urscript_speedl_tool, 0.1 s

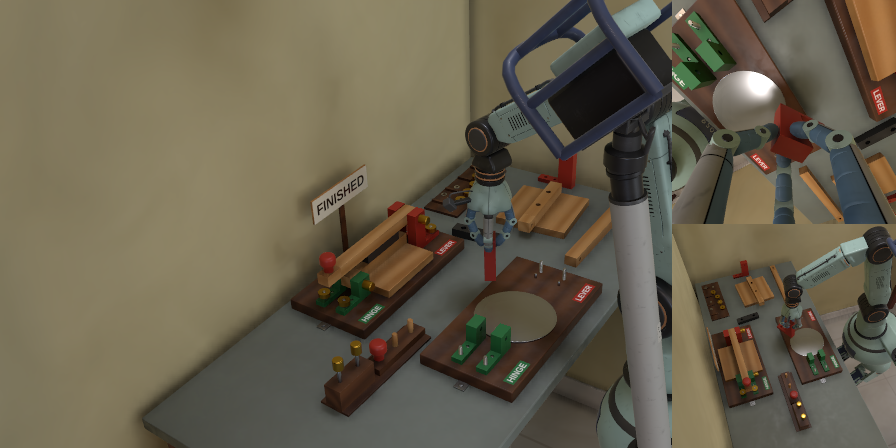R 230 975 1464, -1 100 0, 20 0 98, 19, tips 0 -15 145, 15 8 146, -18 10 146. Base. Camera 1150, -5 52 85, 100 9 0

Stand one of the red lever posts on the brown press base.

speedl(in_tool([-0.152, 0.127, -0.004, -0.02, 0.00, 1.06]), a=5)
rq_move(248)
set_thumb([0.000, 0.000, 0.000])
set_index([0.000, 0.000, 0.000])
set_middle([0.000, 0.000, 0.000])
set_base([0.000, 0.000, 0.00])
